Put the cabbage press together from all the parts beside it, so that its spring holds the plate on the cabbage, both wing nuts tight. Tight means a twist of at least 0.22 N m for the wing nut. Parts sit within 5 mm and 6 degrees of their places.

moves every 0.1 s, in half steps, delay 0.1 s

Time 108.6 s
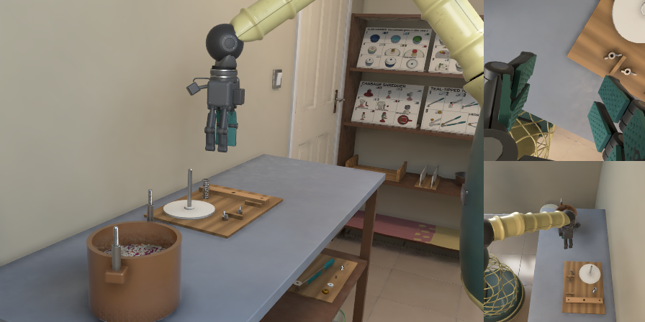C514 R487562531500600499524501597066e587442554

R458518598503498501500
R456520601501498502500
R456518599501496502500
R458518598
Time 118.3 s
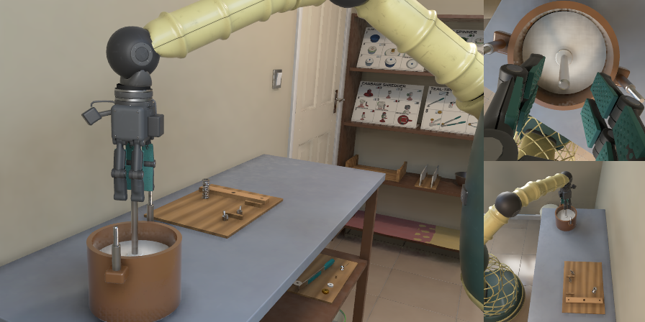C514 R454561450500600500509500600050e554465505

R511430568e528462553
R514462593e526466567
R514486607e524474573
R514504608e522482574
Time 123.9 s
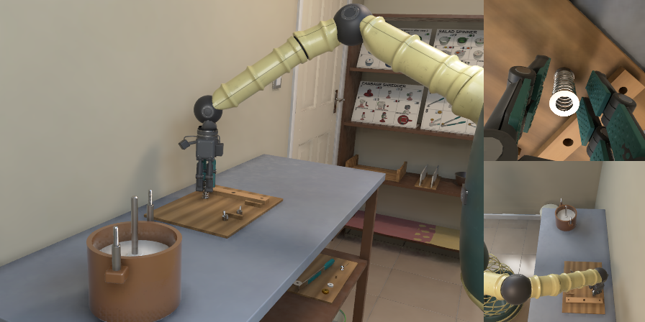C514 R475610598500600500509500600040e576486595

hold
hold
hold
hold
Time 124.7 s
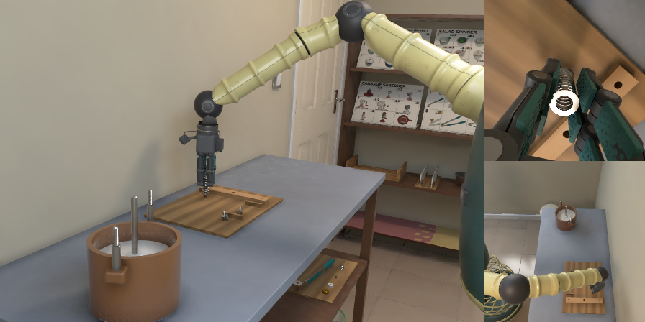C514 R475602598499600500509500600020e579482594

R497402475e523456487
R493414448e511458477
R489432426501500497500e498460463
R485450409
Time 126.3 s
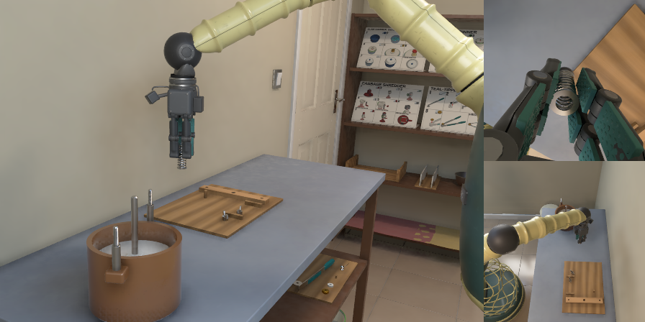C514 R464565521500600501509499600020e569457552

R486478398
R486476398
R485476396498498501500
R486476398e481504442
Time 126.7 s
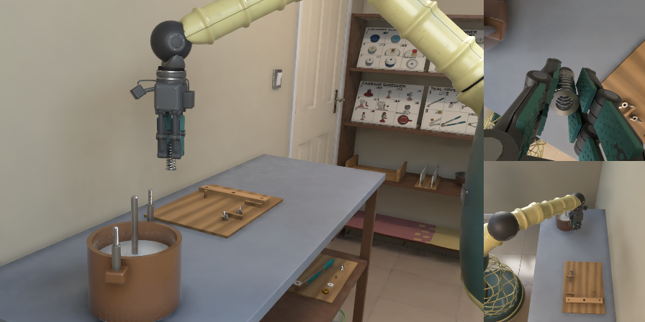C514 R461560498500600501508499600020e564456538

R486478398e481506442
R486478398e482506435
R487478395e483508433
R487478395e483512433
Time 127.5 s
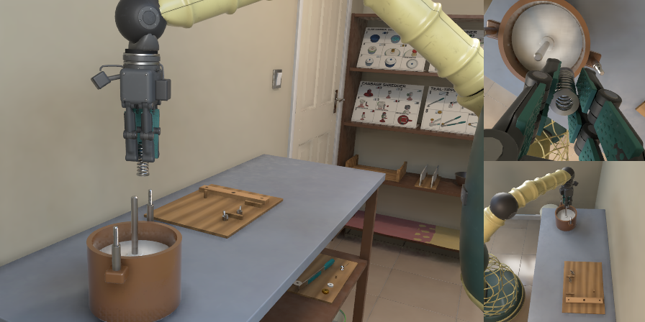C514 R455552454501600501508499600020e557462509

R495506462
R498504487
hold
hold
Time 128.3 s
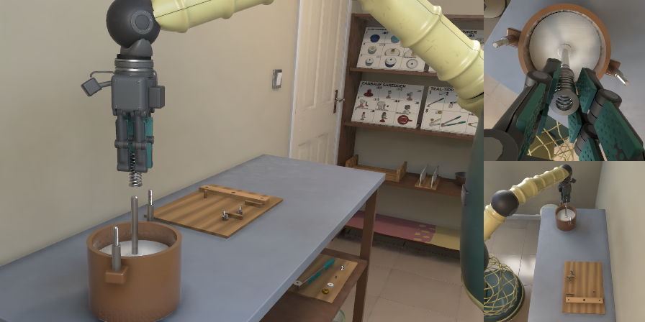C514 R454557449500600500508500600020e554465505

R498528501
R502528499
R502538499
R500552500
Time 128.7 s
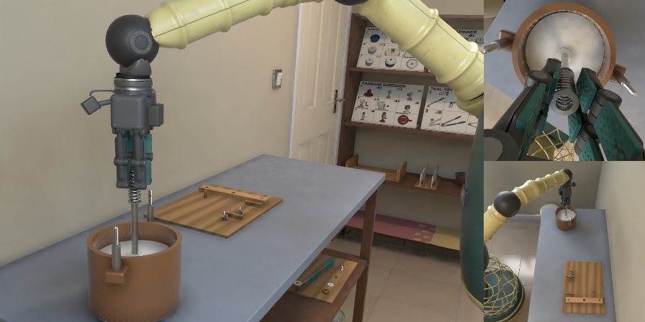C514 R454564449500600500508500600020e553467505

R498564501e482526504
R501566502
R501566502
R502560499
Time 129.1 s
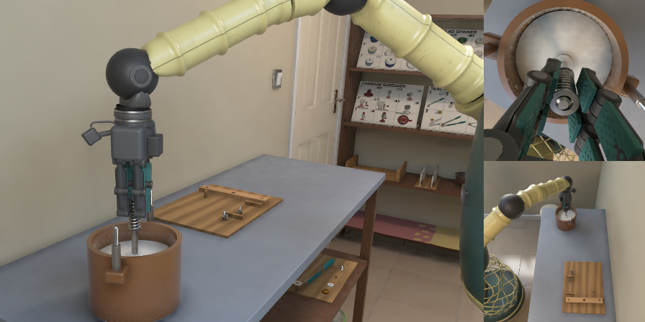C514 R453579449500600500508500600020e549473505

R501552497
R500538500
R499520503
hold
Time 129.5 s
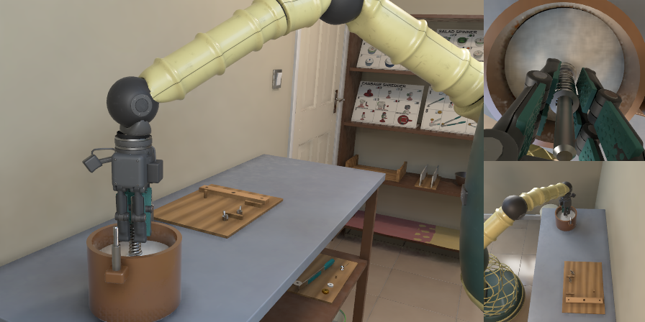C514 R453587449500600500508500600020e547476504

R502502499
hold
hold
R500500500
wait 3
R500500500500500500536
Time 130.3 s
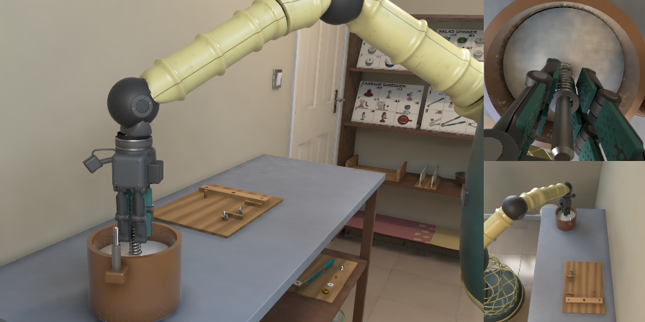C514 R454587449500600500508500600020e547476504

hold
hold
hold
hold
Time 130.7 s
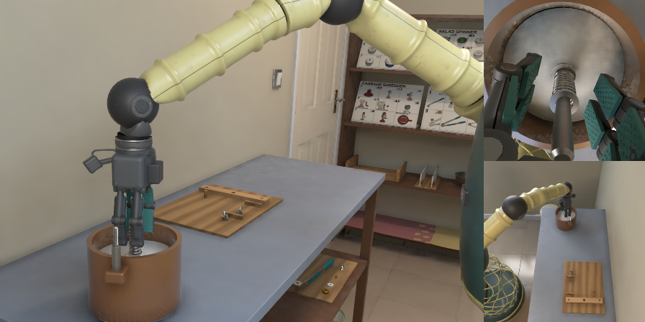C514 R454587449500600500508500600056e547476504

hold
R500490500
R502464499
R502434499
R502408499
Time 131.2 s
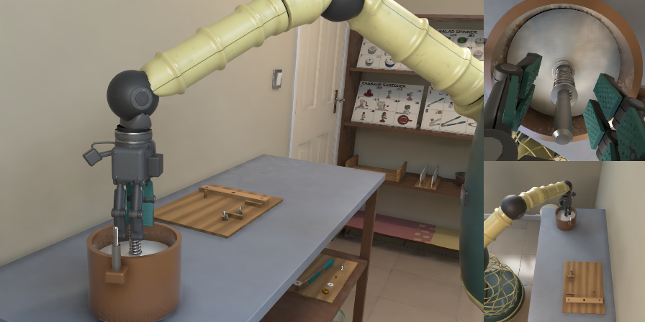C514 R454580449500600500508500600056e549473504

R501396502
R502392508500504500500e528458511
R509402522499506498500e528460522
R515424555499506498500e531456541
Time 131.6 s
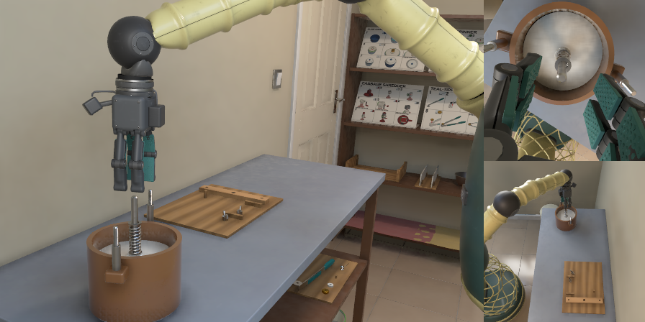C514 R454557452500600500511500599056e555463506

R522452583500508500500e534456557
R525480599500508500500e532462567
R528500604501506497500e529470570
R529508606501506497500e529474570
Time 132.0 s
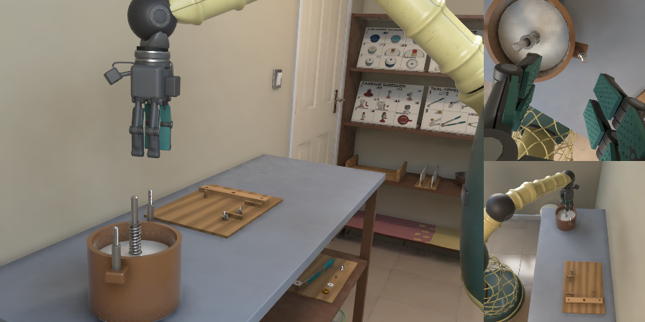C514 R460551472500600500516500599056e563454521

R530512603500506500500e531478569
R531514605500506500500e532482567
R529518606502506499500e529486564
R527524602502508499500e526492563
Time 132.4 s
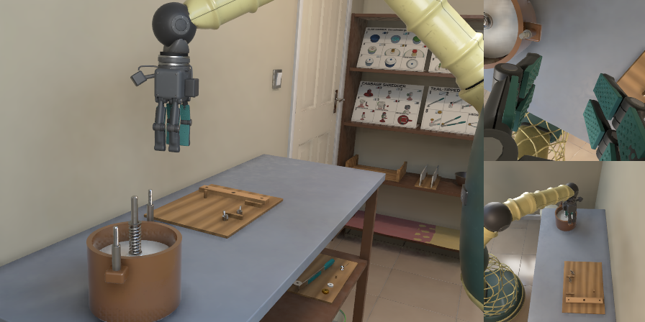C514 R467555495500600500520500598056e570450536

R526530601500508500500
R528532600502506499500
R528532600502506499500
R527536598500506500500e522504560
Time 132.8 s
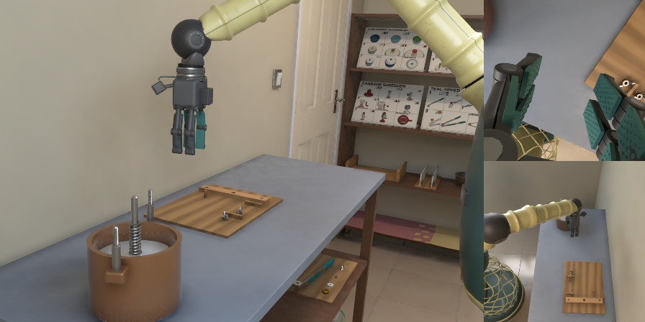C514 R473562517500600500526500597056e575449549

R527538598500506500500e521508561
R528538600502508499500e521508557
R527536598502508499500
R528536595500506500500
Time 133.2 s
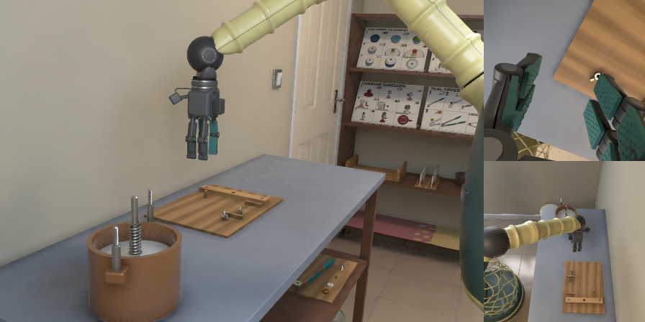C514 R479570539500600500531500595056e580451562

R527538598500506500500
R528538600502506499500e521516552
R527538598502506499500e522520554
R527538598500508500500e521520552
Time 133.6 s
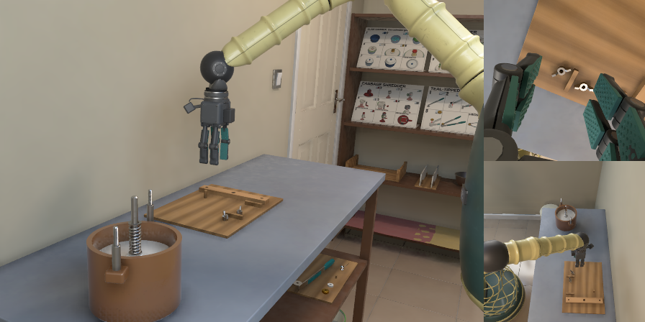C514 R485579561500600500535500594056e585455574

R527538598500508500500e520520550
R527536598502506499500e521522548
R527538598502506499500e521524548
R527538598500508500500e521526548
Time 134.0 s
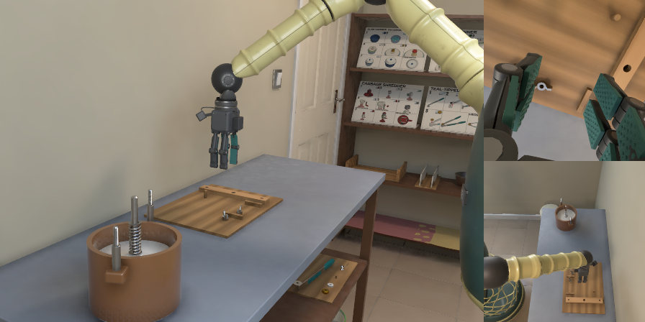C514 R491587583501600500540500592056e589460585

R529538597500508500500e520528546
R528542595503506501500e516532543
R521546576503504501500
R512550543502504499500
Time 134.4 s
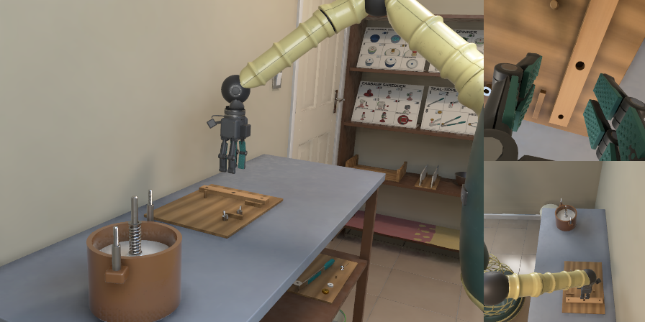C514 R497597603500600500544500590056e593467595

R503542512
R499522498
hold
hold
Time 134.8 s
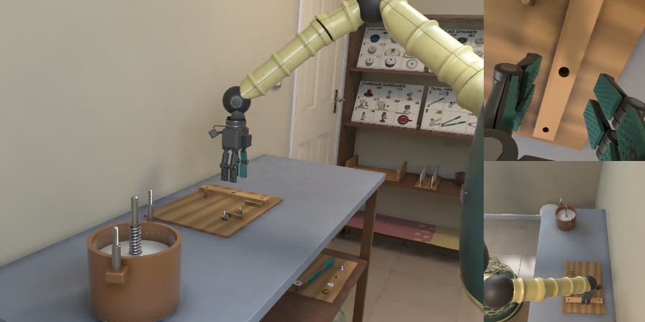C514 R497603604501600500545500589056e591470596

hold
R500518500500500500490
R500536500
R500546500
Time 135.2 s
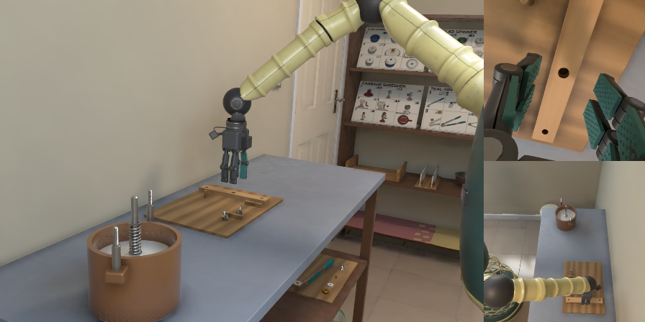C514 R497607604501600500545500589046e589472596

R497546499e486526509
R499540498e489524510
R502532499e489518505
R502518499e494508501
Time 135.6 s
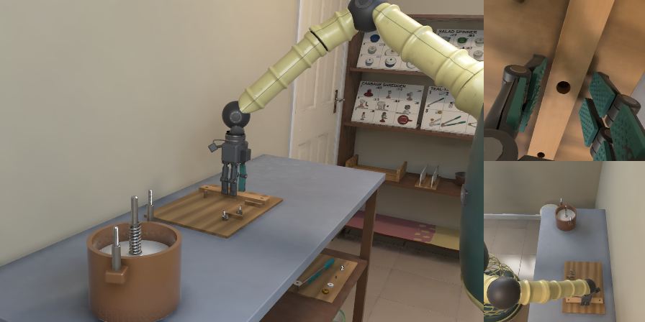C514 R497615605501600500545500589046e586477597

Re498502501
R499498498
hold
R499498498501500502460
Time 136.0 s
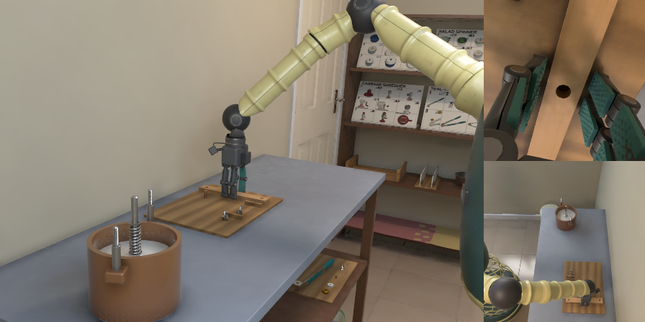C514 R497616604501600500545500589046e586477597

R499498498501500502460
R502498499500500500460
R502500499500500500466
R500494500
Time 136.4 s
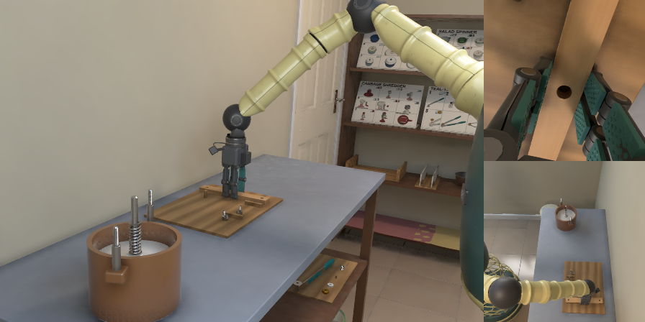C514 R497616604500600500545500589033e586477597

R500472500
R498444496500498500500
R497418484500486500500
R493408468500472500500
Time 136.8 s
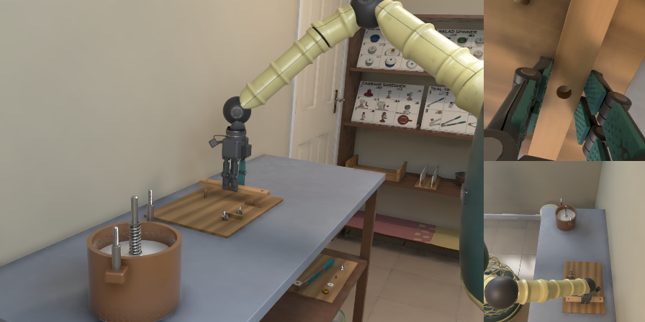C514 R497605603499600500541500591033e590471596

R486420449499466498500e522468491
R481438434499464498500e509478487
R476452418500464500500e496480478
R475460407500466500500e487482473
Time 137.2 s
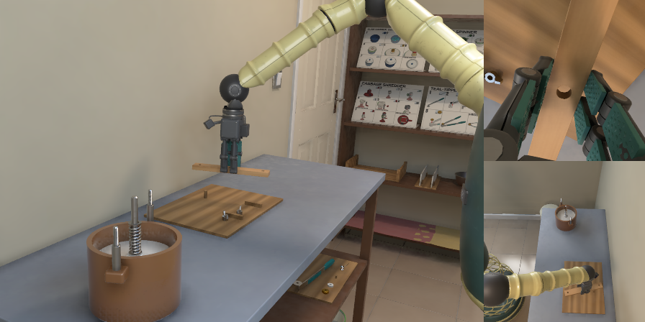C514 R493591590500600500515500599033e592465593

R474462399500466500500e480484467
R472466400500468500500e477488467
R473468402500468500500e475490467
R473468402498468501500e475492467
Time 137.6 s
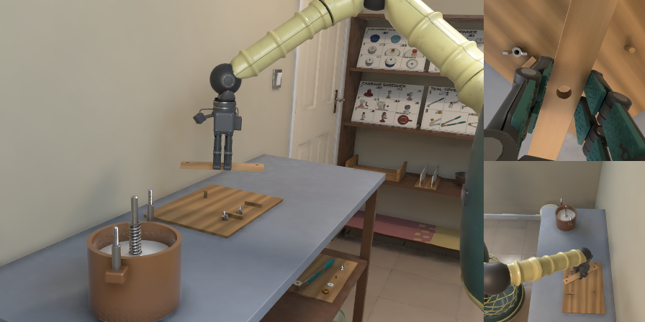C514 R487583568500600501490499599033e588462585

R474468399498468501500e475494466
R474468399500468500500e472496465
R472468400500468500500
R472468400499466498500
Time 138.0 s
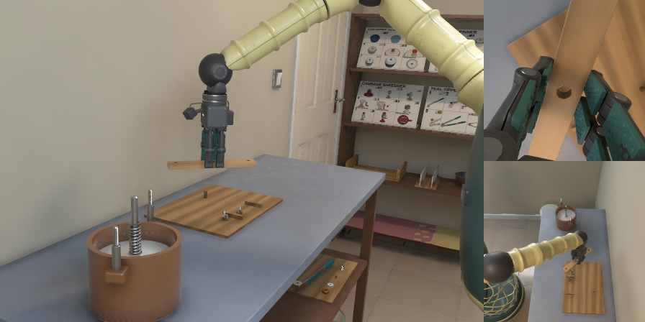C514 R481576546500600501466499594033e582460576

R473468402497468499500
R475468401498468501500e471502463
R473468402501466502500e470504461
R473470402500464500500
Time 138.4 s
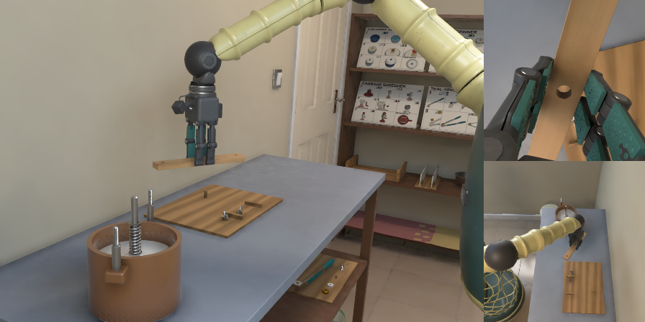C514 R475569525500600501443499582033e575460567

R473472402498466501500
R476476403500470500500
R475478401500470500500e463512451
R473482398500470500500e461518452
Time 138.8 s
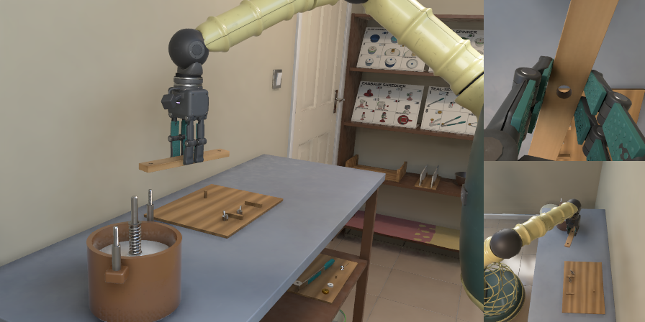C514 R469564503500600501424500565033e567462556

R471486398498472501500
R471490398498472501500
R474492399499468503500
R475494401501466502500e462526440
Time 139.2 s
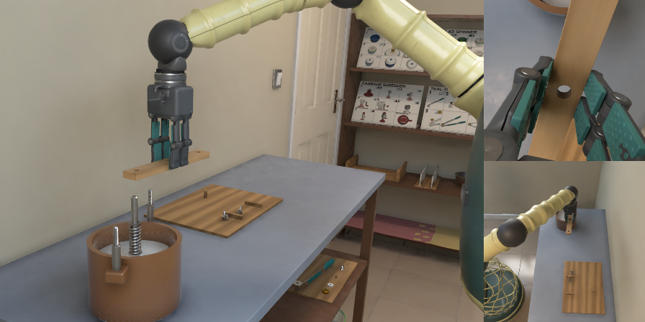C514 R462561481500600500411500546033e558466543

R472496400500466500500e461534437
R472498400500466500500e462534434
R475500406498466501500
R477502416499468503500
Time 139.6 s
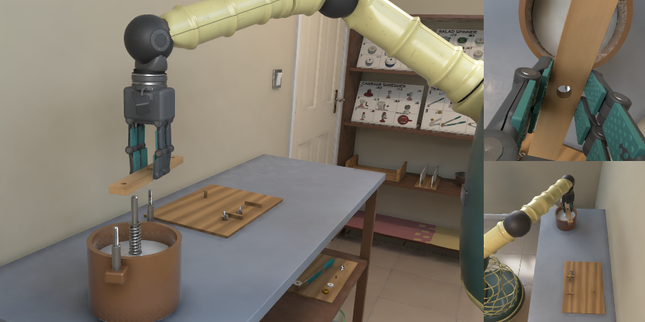C514 R456561459500600500402500521033e550473529

R483512437499476503500
R488516457500486500500
R494512478500494500500
hold
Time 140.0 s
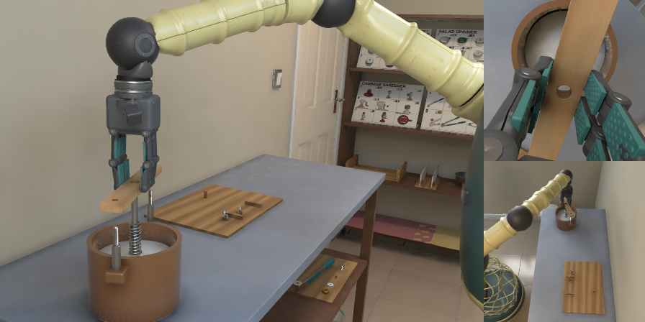C514 R453564449500600501400500509033e546478520

hold
hold
hold
hold
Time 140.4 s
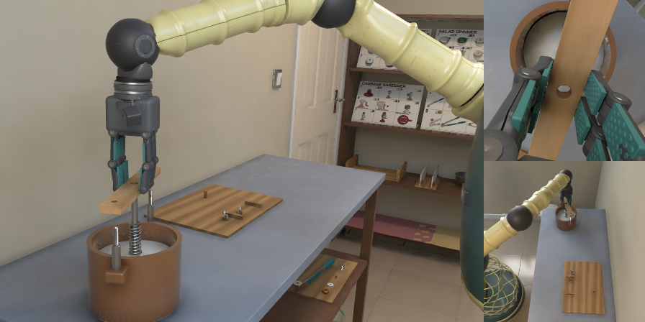C514 R453564449500600500400500509033e546478520

R502502499
R502506499500498500500
R502510499
R500510500
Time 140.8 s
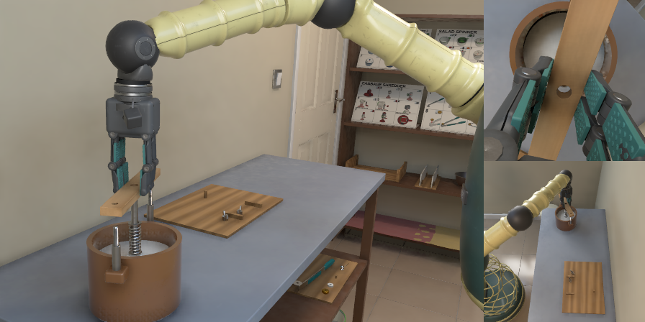C514 R453565449500600500400500508033e546478520

R500510500
R502510499
R502510499
R500510500
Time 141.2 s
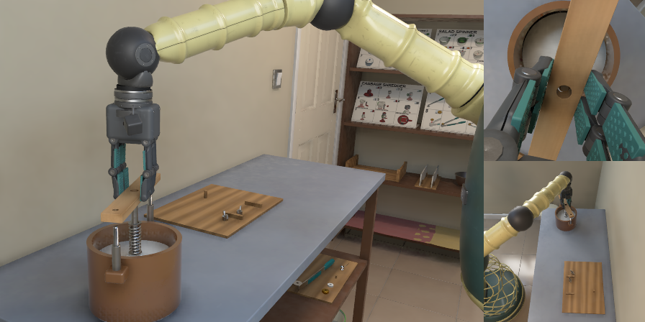C514 R454567449500600500400500508033e545479520

R500510500
R500510500e495512507
R502510499e495512507
R500512500e496508502
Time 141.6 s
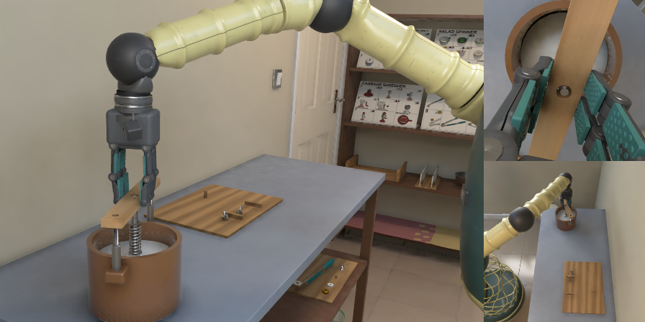C514 R454570449500600500400500508033e544481521

R500510500e497504499
R502510499e497504499
R502510499e498504501
R500510500e498504501
